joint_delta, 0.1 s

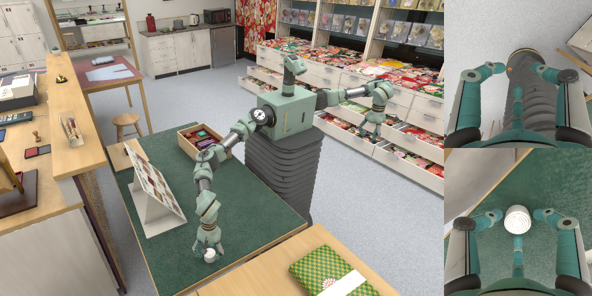R joints 55 73 -48 57 -141 109 -76, 418 -693 32, 1 -5 -100, -93 -37 1, 60, tips 0 -38 146, 33 19 147, -33 19 147. L joints 108 72 -86 132 -117 127 -11, 330 329 200, 0 1 -100, 89 -46 0, 50, tips 0 33 146, 28 -17 147, -29 -16 146. Torso joints 303. Base. Camera 1059 -947 972, -74 39 -55, 48 87 -4

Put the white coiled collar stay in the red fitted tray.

R494500502500504493503501t500500500i500500500m500500500 L500500500500500500500501t500501500i500500500m499500500 B500500500
